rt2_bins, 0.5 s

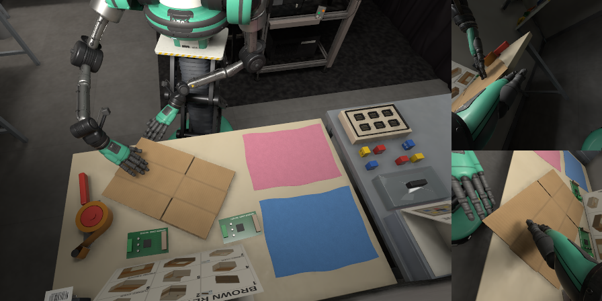R 477 -204 828, -2 -28 -96, 11 95 -28, 29, tips 56 104 74, 27 140 101, 3 155 99, -18 145 97, -39 121 88. L 254 -109 743, 16 -10 -98, -81 55 -18, 29, tips 56 -104 74, 27 -144 97, 4 -153 102, -18 -145 98, -39 -120 89. Base. Camera 898 269 1711, -51 -7 -86, -14 99 0

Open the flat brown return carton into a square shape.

0 113 124 128 128 128 128 185 128 128 128 128 128 128 129 126 129 128 128 128 128 128 128 128 128 128 128 128 128 177 128 128 128 128 128 128 128 128 128 128 128 128 128 128 128 128 128 128
